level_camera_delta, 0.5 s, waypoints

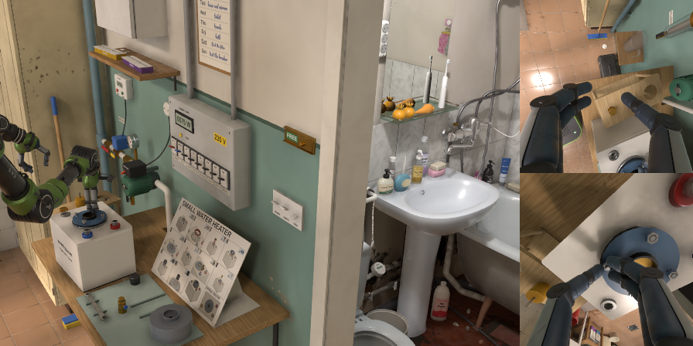R -607 971 1909, 0 100 0, 10 0 -100, 3, tips 0 -12 145, 12 9 146, -12 9 146. L -867 886 2089, 11 94 33, 91 -22 35, 42, tips 0 30 146, 12 -28 146, -12 -29 147. Base. Camera 1207, 0 40 92, 100 -1 0

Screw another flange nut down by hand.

R500494500500496500509t500497501i500506501m500504501 L500500500500500500501t500500499i500499500m500499500 B500500500
